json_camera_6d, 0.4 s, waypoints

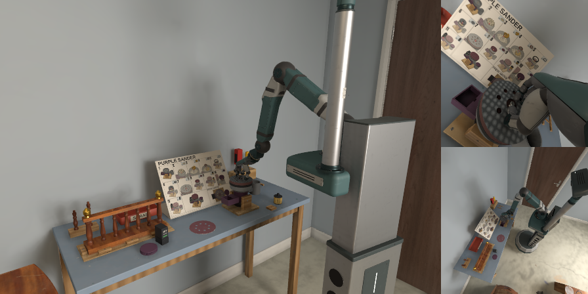R 110 171 1518, -7 97 23, -62 -22 76, 7, tips 17 31 107, 18 62 108, 7 43 72. Base. Camera 684, 0 -97 -23
{"arm": {"position": [0.110, 0.171, 1.518], "rotation": [-0.785, 0.088, -0.614, -0.616, -0.218, 0.757], "gripper": 0.007, "thumb": [0.017, 0.031, 0.107], "index": [0.018, 0.062, 0.108], "middle": [0.007, 0.043, 0.072]}, "base": [0.000, 0.000, 0.000]}

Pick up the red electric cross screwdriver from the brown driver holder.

{"arm": {"position": [0.111, 0.168, 1.516], "rotation": [-0.785, 0.089, -0.614, -0.616, -0.218, 0.757], "gripper": 0.015, "thumb": [0.017, 0.025, 0.106], "index": [0.017, 0.067, 0.108], "middle": [0.007, 0.043, 0.073]}, "base": [0.000, 0.000, 0.000]}
